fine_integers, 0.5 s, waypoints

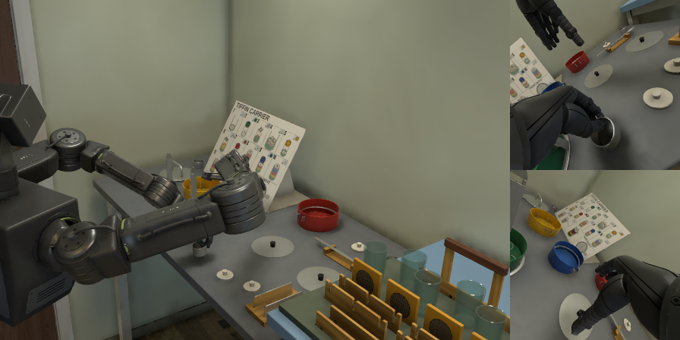R 623 -221 159, 20 4 -98, 96 20 21, 81, tips 13 -10 103, 18 89 104, 3 90 105, -11 90 102, -24 88 86. L 524 -151 46, 0 -16 -99, -92 39 -6, 0, tips 13 -34 104, 20 -44 105, 5 -43 105, -8 -34 54, -18 -33 49. Base. Camera -535 -978 820, 78 49 -38, 54 -84 2
62329,-22127,15913,18877,23325,2438,8060,1255,-1037,10329,1773,8900,10427,332,8963,10528,-1054,8992,10217,-2366,8786,8575,52439,-15118,4627,16772,-25442,1972,0,1297,-3433,10373,2001,-4395,10470,487,-4297,10453,-837,-3361,5433,-1797,-3269,4918,0,0,0

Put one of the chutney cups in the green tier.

62324,-22056,15912,18889,23334,2440,8060,1252,-1034,10329,1776,8898,10428,330,8961,10529,-1056,8989,10218,-2367,8783,8577,49236,-3912,7757,17134,-25185,1896,0,1497,-4933,9673,1795,-3525,10117,432,-3523,10097,-835,-3359,5111,-1738,-3291,4531,-2,-1,3
